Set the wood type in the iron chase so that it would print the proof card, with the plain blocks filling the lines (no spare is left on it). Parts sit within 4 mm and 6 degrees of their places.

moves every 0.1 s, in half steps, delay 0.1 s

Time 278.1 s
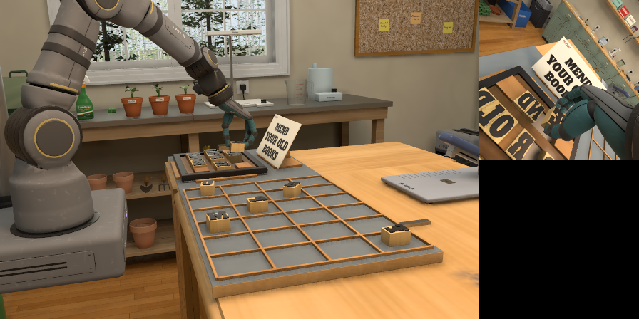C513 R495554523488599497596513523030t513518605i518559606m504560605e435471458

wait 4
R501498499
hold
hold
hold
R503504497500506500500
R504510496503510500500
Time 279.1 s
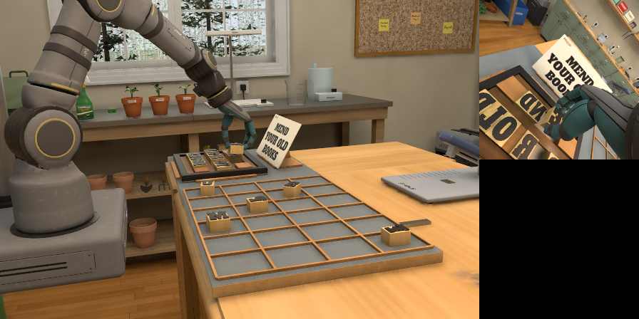C513 R495554523488599497597513523030t513518605i518559606m504560605e435471458

R504520496
R503526497
R501526499
R503522500
R504514498
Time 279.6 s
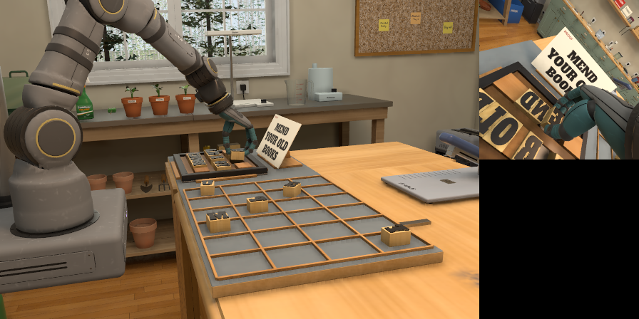C513 R495559523488599498597512519030t513518605i518559606m504560605e435472460

R504508498
R501506499501500493500
R497506500502500489500
R494508500504500481500
R493508502504500481500
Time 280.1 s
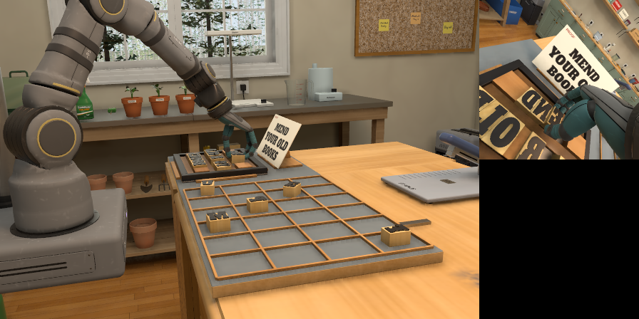C513 R495561523493600499598507519030t513518605i518559606m504560605e435472461

hold
R497502500503500491500
hold
hold
hold
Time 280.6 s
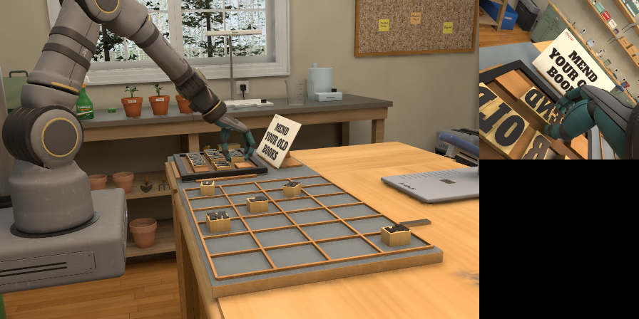C513 R495562524500600501598500519030t512518605i518559606m504560605e432472462

hold
Rt501507499i499495499m500498500
Rt501500500i500499500m500499500
Rt500499500i500501500m500501500
Rt500499500i500502500m500502500
Rt500498500i500502500m500503500
Rt500498500i500503500m500503500
R501498499t500497500i500503500
Rt500498500i500503500
hold
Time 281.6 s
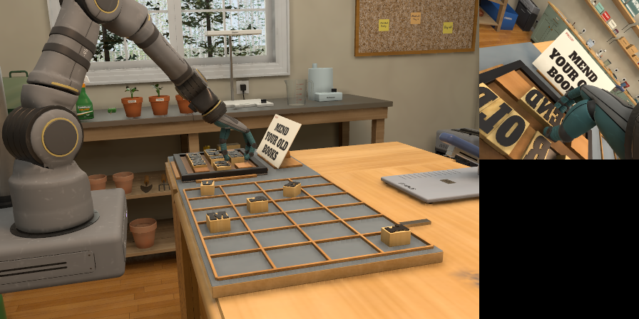C513 R495562524500600501598500519039t512513605i518564606m504564605e432472462

Rt501500500
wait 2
R501494499
R501484499
R500470497
R501458493501498501500
R504452481500492500500
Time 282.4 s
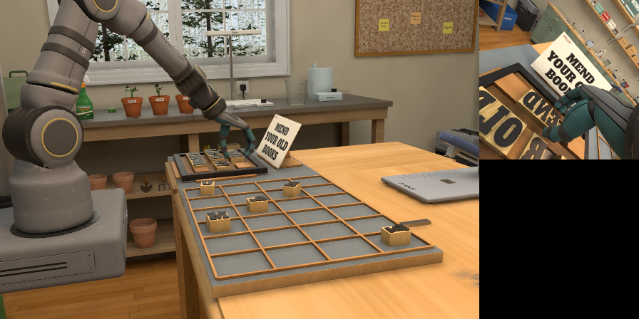C513 R495559524500600501598500519039t513513605i518565606m504564605e432471461

R509456459500484500500t500501500
R511468430499470501500
R513482399499456501500
R514492386499450501500
R512496391500452500500
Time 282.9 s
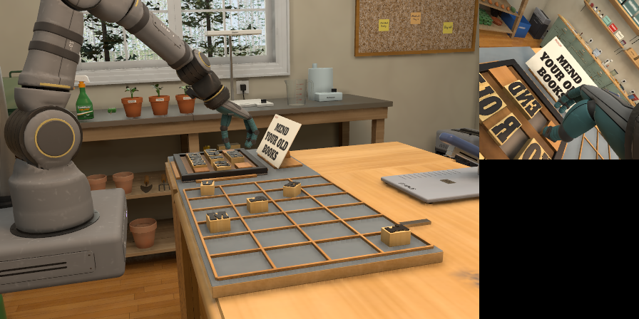C513 R496552509498600501592501540038t513514605i518565606m504564605e426466448

R511498403500458500500
R511498409500460500500
R509500409499460499500
R507500405499458499500
R504500399500454500500
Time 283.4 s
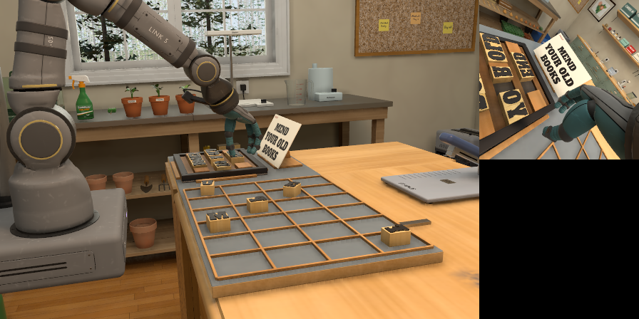C513 R498552491499600500578501562038t513514605i518565606m504564605e422464441

R501498385501446499500
R495498374501440499500
R490498367501436499500
R486498363500436500500
R482500362500436500500
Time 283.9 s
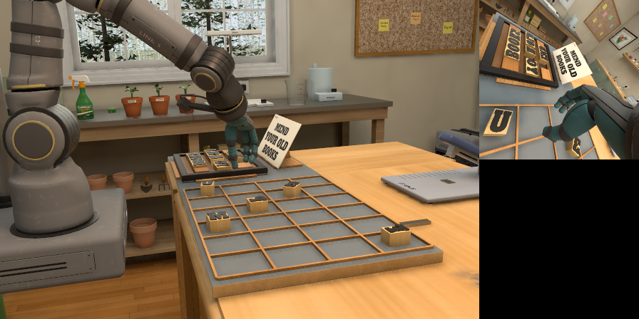C513 R498552467499600500549500587038t513514605i518565606m504564605e421464437

R475500361499436499500
R469500361497436500500
R465502362497436500500
R463508364499436501500
R465518374499440501500
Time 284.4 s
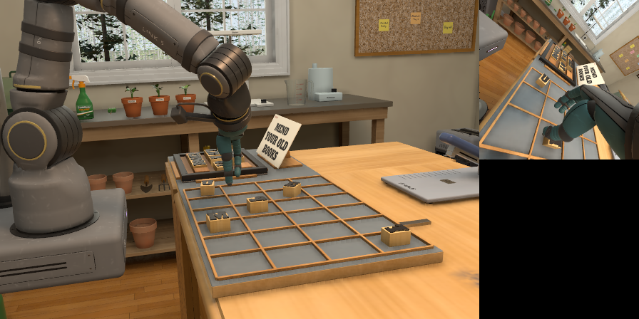C513 R492551439501600500506499600038t513514605i518565606m504564605e428465434

R470526395499450501500
R477532423497462503500
R484530452497476503500
R492524476
R498512490
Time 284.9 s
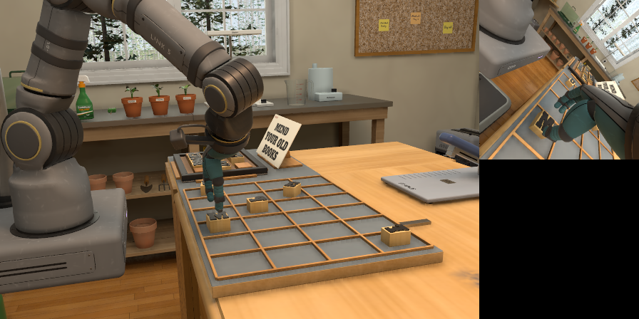C513 R487557421500600501476499597038t513514605i518565606m504564605e438469429

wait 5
R500500500
hold
hold
R501510501t500498500i500502500m500502500
R503520500500500497500
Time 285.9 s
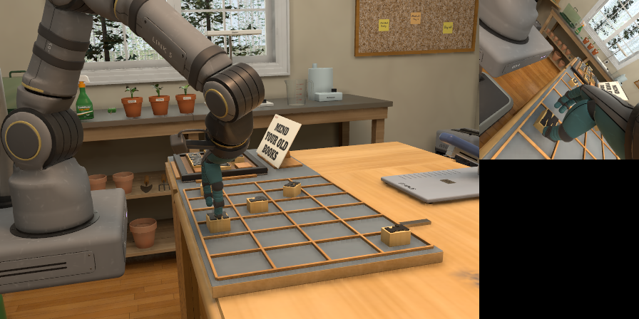C513 R486558420500600500475500597038t513514605i518565606m504564605e439469428

R503528500
R501530499
hold
R500512500
hold
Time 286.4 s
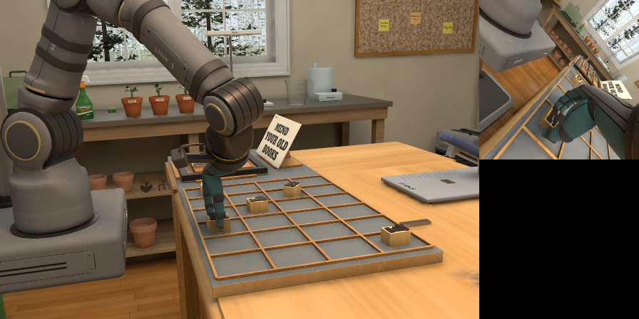C513 R487563420501600500475500597042t513512605i518567606m504566605e441470428

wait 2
Rt500504500i500497500m500497500
Rt500506500i500494500m500495500
Rm500495500
Rt500505500i500494500m500495500
Rt500504499i500497499m500499499
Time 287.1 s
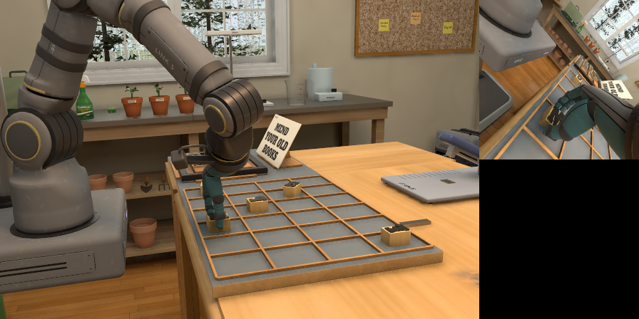C513 R487563420501600500475500597033t513517605i518562606m504562605e442470428

Rt500509498i500494498m500498499
Rt501514497i499492498m500497499
Ri499491498m500496499
Rt501513497m500495499
Rt501513497i500490498
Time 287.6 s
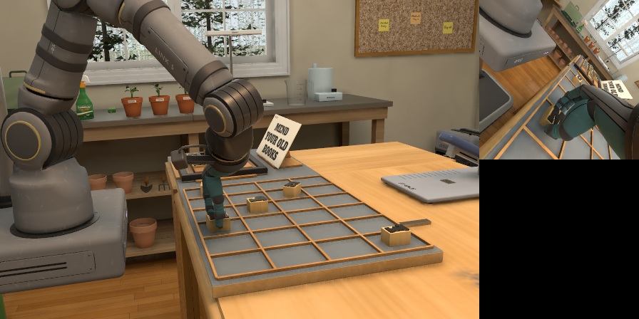C513 R487563420501600500475500597030t513519604i517561605m504561605e442470428

hold
hold
R500496500
R501484499
R501468499
